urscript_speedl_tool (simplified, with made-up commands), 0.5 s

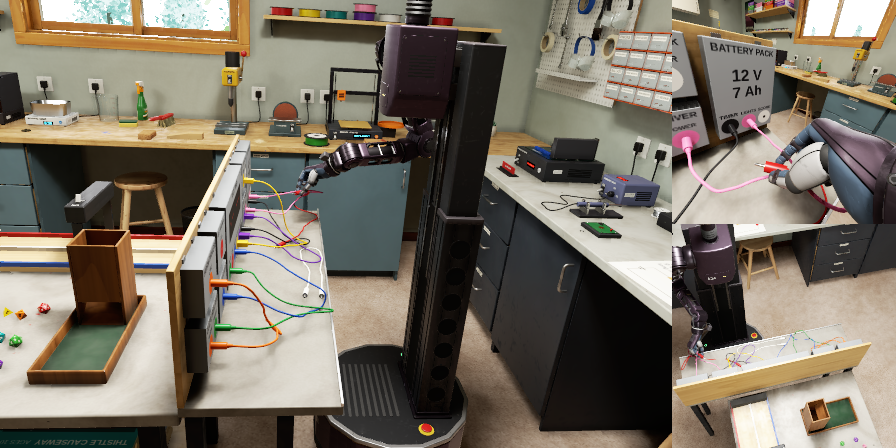R -86 497 1495, -50 83 -25, -56 -9 82, 3, tips 13 28 105, 14 48 106, 5 38 53, -8 36 47, -18 35 43. Base. Camera 611, 2 38 93, 100 -6 0

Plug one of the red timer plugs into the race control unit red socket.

speedl(in_tool([-0.007, 0.009, -0.008, -0.06, 0.00, 0.11]), a=5)
rq_move(255)
set_thumb([0.000, 0.000, 0.000])
set_index([0.000, 0.000, 0.000])
set_middle([0.000, 0.000, 0.002])
set_ring([0.000, 0.000, 0.000])
set_little([0.000, 0.000, 0.000])
set_base([0.000, 0.000, 0.000])
